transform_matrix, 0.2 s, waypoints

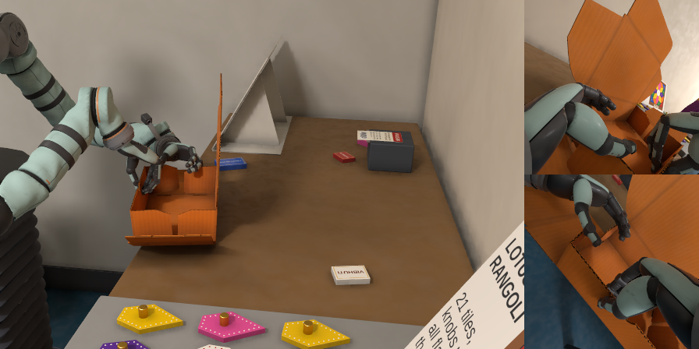R 481 26 56, -10 -4 -99, 93 34 -10, 0, tips 14 32 104, 18 41 105, 4 40 104. L 529 106 79, -1 -99 -13, -99 2 -10, 53, tips 14 -6 105, 18 -72 106, 3 -73 105. Base. Camera 877 -1057 556, -12 92 -38, 99 14 2
right matrix: -0.341 0.935 -0.097 0.481 0.940 0.339 -0.038 0.026 -0.002 -0.104 -0.995 0.056; gripper: 0.000; thumb: 0.014 0.032 0.104; index: 0.018 0.041 0.105; middle: 0.004 0.040 0.104
left matrix: -0.100 -0.995 -0.011 0.529 -0.125 0.023 -0.992 0.106 0.987 -0.098 -0.126 0.079; gripper: 0.053; thumb: 0.014 -0.006 0.105; index: 0.018 -0.072 0.106; middle: 0.003 -0.073 0.105
base: 0.000 0.000 0.000

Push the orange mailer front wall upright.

right matrix: -0.343 0.934 -0.100 0.481 0.940 0.340 -0.039 0.026 -0.003 -0.107 -0.994 0.056; thumb: 0.017 0.066 0.083; index: 0.015 0.016 0.088; middle: 0.004 0.032 0.099
left matrix: -0.095 -0.995 0.024 0.531 -0.127 -0.012 -0.992 0.105 0.987 -0.097 -0.125 0.077; gripper: 0.054; thumb: 0.013 -0.007 0.105; index: 0.018 -0.071 0.106
